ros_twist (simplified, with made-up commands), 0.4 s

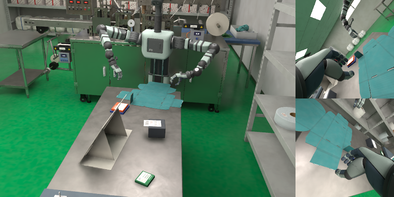R 402 -243 957, -10 -10 -99, 39 91 -13, 31, tips 13 18 104, 18 61 105, 3 61 105, -10 61 102. L 414 236 981, 17 -49 -86, -24 82 -51, 31, tips 12 -18 104, 18 -61 105, 3 -61 105, -10 -62 102. Base. Camera 2410 544 1814, -87 -23 -44, -27 96 3

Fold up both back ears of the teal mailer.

right_twist: {linear: {x: -0.163, y: 0.121, z: -0.161}, angular: {x: 0.56, y: -0.20, z: 0.52}}
right_gripper: {position: 0.031}
right_thumb: {thumb_x: 0.000, thumb_y: 0.000, thumb_z: 0.000}
right_index: {index_x: 0.000, index_y: 0.000, index_z: 0.000}
right_middle: {middle_x: 0.000, middle_y: 0.000, middle_z: 0.000}
right_ring: {ring_x: 0.000, ring_y: 0.000, ring_z: 0.000}
left_twist: {linear: {x: -0.163, y: 0.001, z: -0.195}, angular: {x: 0.30, y: 0.05, z: -0.44}}
left_gripper: {position: 0.031}
left_thumb: {thumb_x: 0.000, thumb_y: 0.000, thumb_z: 0.000}
left_index: {index_x: 0.000, index_y: 0.000, index_z: 0.000}
left_middle: {middle_x: 0.000, middle_y: 0.000, middle_z: 0.000}
left_ring: {ring_x: 0.000, ring_y: 0.000, ring_z: 0.000}
cmd_vel: {linear: {x: 0.000, y: 0.000}, angular: {z: 0.000}}
